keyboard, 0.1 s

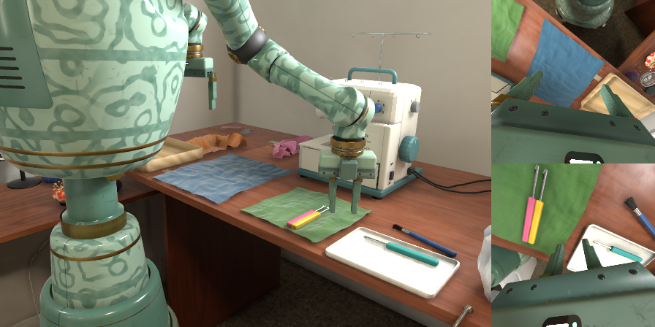R 210 350 787, 1 100 0, 99 -1 -13, 34. L -144 180 1085, 0 100 0, -92 0 38, 110. Base. Camera 416, 0 31 95, 100 0 0

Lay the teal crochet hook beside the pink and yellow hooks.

R> d7 s7 q4
